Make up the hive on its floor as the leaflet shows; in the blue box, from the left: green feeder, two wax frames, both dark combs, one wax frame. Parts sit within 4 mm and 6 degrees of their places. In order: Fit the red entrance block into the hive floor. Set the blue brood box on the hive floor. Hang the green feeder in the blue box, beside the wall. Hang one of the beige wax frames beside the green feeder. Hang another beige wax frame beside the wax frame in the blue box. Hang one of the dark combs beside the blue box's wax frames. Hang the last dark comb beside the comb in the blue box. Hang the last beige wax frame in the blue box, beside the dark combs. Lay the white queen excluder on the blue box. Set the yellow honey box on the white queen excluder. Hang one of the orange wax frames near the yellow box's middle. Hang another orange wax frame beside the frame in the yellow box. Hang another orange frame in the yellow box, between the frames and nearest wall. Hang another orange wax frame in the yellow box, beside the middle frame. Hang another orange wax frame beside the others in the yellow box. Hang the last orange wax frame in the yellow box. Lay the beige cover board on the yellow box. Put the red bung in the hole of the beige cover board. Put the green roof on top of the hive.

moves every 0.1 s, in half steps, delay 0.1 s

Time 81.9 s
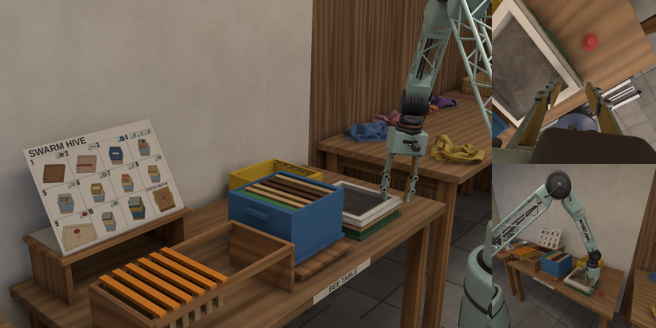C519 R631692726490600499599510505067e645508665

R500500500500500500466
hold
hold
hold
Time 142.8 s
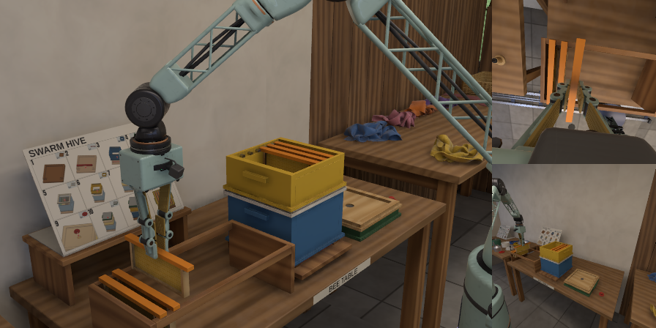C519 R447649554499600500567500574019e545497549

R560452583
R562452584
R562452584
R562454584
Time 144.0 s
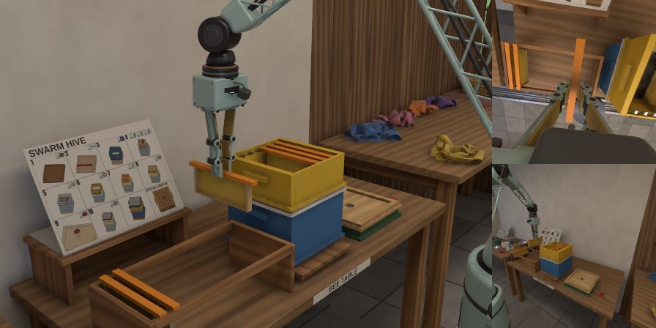C519 R482620602499600499567502574019e581474571

R563460587
R563462587
R564464590
R564464590
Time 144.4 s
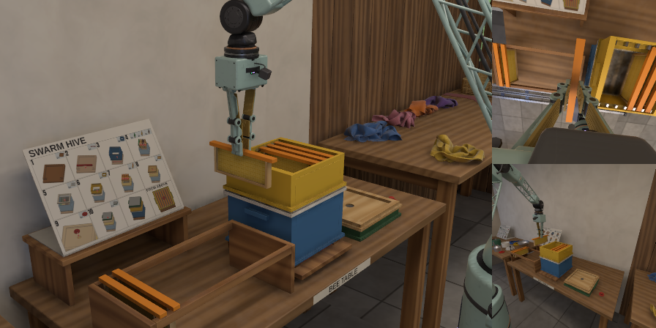C519 R497610622499600499567502574019e591470576

R564468590
R564474590
R565486591
R564498590
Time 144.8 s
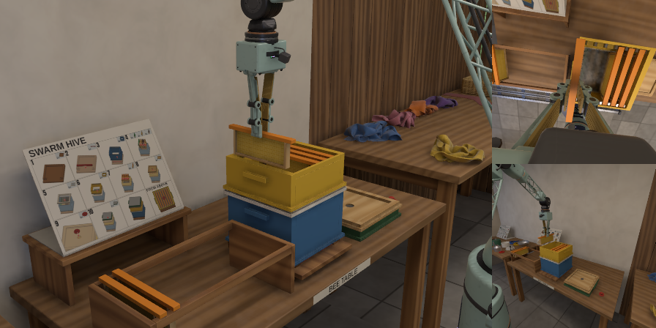C519 R510603640499600499567502574019e599468582

R556508579
R545510564
R532510546
R521506529
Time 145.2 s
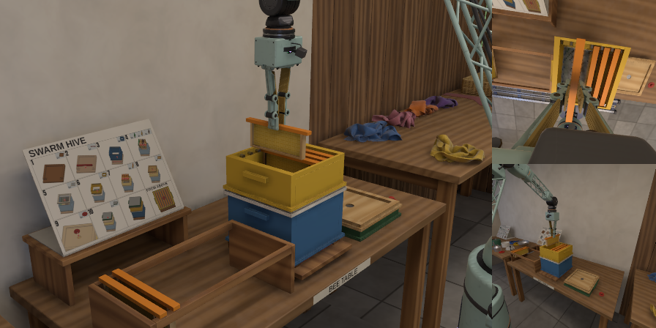C519 R522604656499600498567502574019e603468589

R509504514
hold
hold
hold
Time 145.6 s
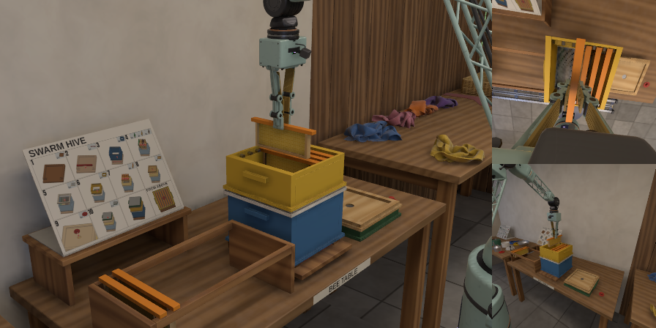C519 R524605660500600500567500574019e604468590

R500514500
R500532500
R499556502
R500570500
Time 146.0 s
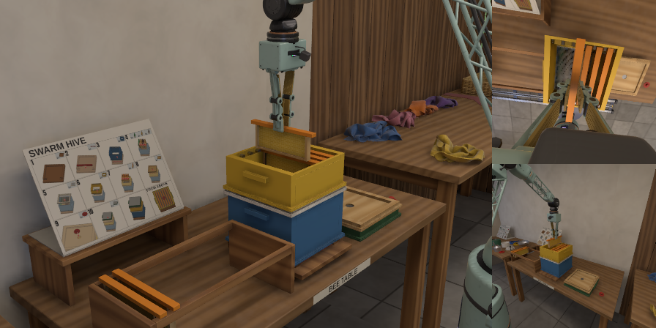C519 R524608660500600500567500574019e603469591

R500578500
R500572500
R501558498
R500544500
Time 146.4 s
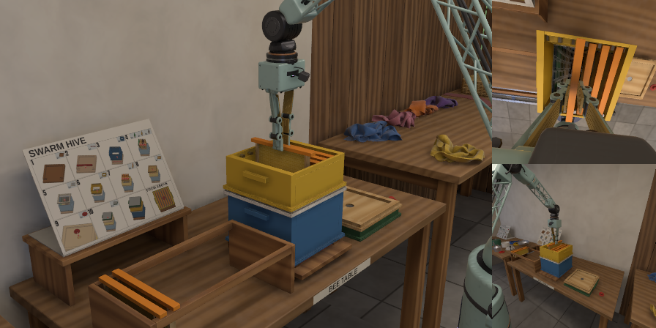C519 R524623660501600500567500574019e597473596

R501530498
R500522500
R500512500
hold
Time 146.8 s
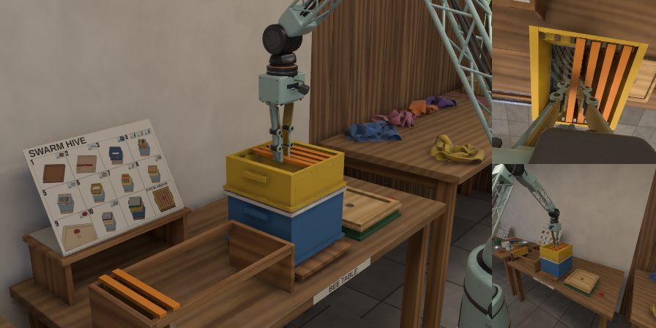C519 R524630660500600500567500574019e595475598

hold
R500500500500500500510
R500500500500500500506
hold
hold
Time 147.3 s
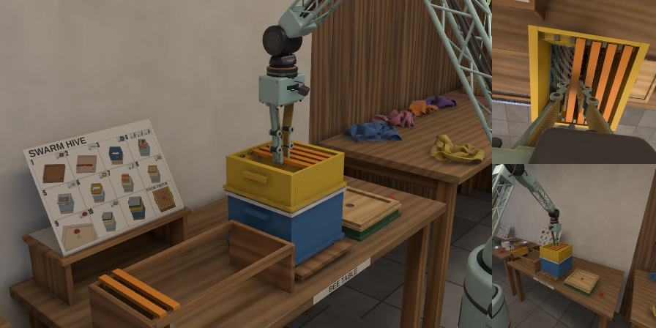C519 R524631660500600500567500574023e595475598

R502498501
R502484501
R497466496
R477458470
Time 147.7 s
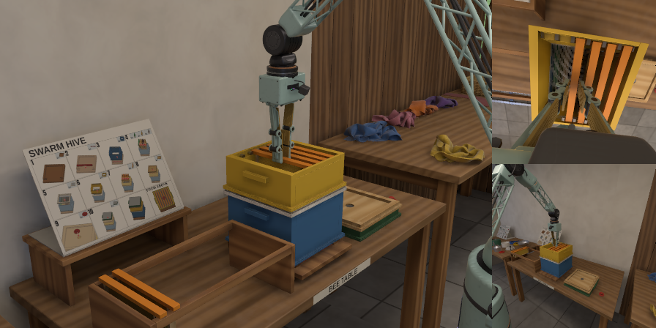C519 R524630660500600500567500574025e595475597

R456462441
R439474418
R434484411
R431496407
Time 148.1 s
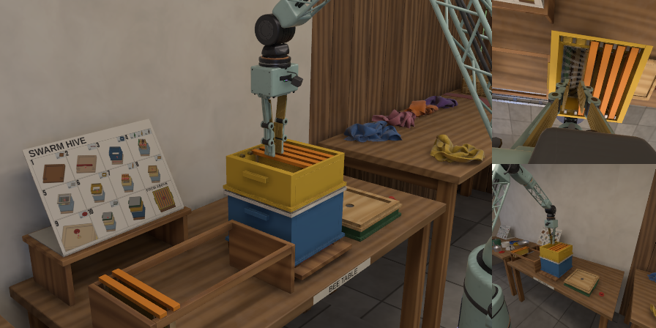C519 R517622650500600501568499574025e595472590

R430502405
R430510405
R431516407
R432522410
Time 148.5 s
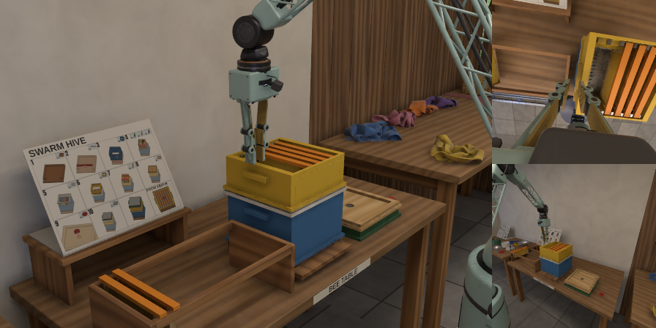C519 R503622631501600502568498574025e588473581

R432526410
R432534410
R432538410
R434540411
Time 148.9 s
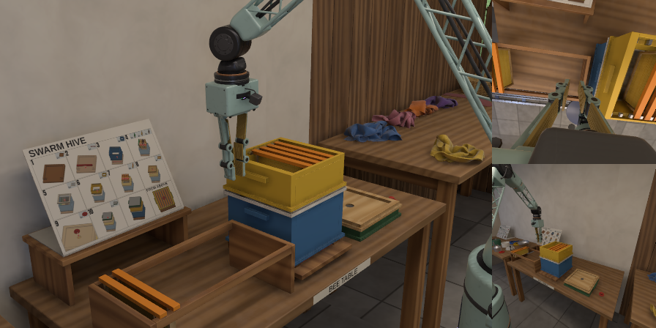C519 R489627612501600501568498574025e578476575

R436542412
R436544412
R436546412
R435546414
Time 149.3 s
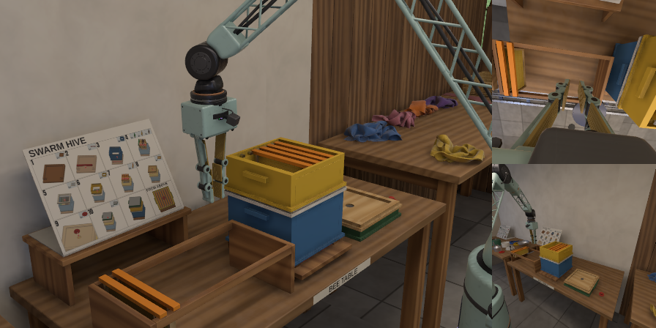C519 R475635594502600501568498574025e566482568

R435548414
R436548415
R436548415
R436550415
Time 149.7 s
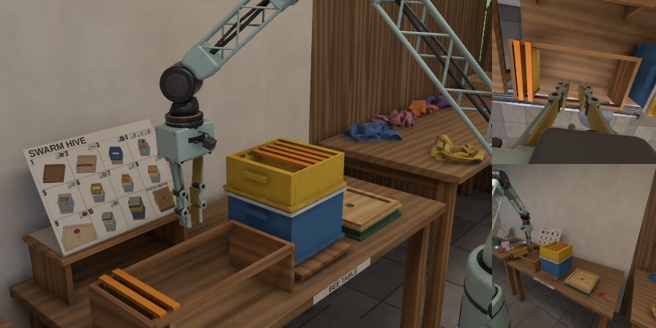C519 R462645576502600501568498574025e554490560

R436550415
R435550416
R438548420
R445544428
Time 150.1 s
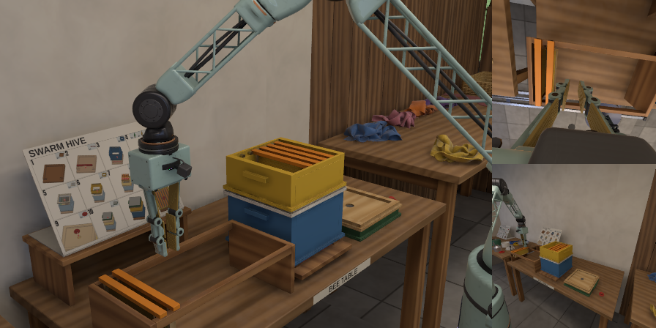C519 R449654558502600501568498574025e542500551

R455538440
R468526458
R478518473
hold
